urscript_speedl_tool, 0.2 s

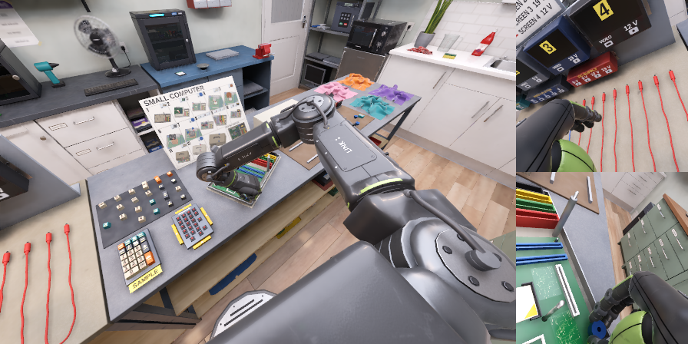R -34 534 363, 0 100 1, 97 0 23, 12, tips 14 29 124, 24 56 126, 5 58 126, -10 40 60, -21 40 54. L -567 353 -11, 1 100 0, 89 -1 -46, 96, tips 15 12 123, 21 -106 124, 4 -106 125, -13 -107 122, -28 -104 102. Base. Head -28 48. Camera 572, 0 74 67, 100 0 0

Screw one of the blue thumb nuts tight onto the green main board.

speedl(in_tool([0.000, -0.002, -0.001, 0.00, 0.02, 2.00]), a=5) # right
rq_move(255) # right
set_thumb([0.000, 0.000, 0.000]) # right
set_index([0.000, 0.000, 0.000]) # right
set_middle([0.000, 0.000, 0.000]) # right
set_ring([0.000, 0.004, -0.007]) # right
set_little([0.000, -0.001, -0.006]) # right
speedl(in_tool([0.000, 0.000, 0.000, 0.00, 0.00, 0.00]), a=5) # left
rq_move(0) # left
set_thumb([0.000, 0.000, 0.000]) # left
set_index([0.000, 0.000, 0.000]) # left
set_middle([0.000, 0.000, 0.000]) # left
set_ring([0.000, 0.000, 0.000]) # left
set_little([0.000, 0.000, 0.000]) # left
set_base([0.000, 0.000, 0.00])
set_head([0.00, 0.00])
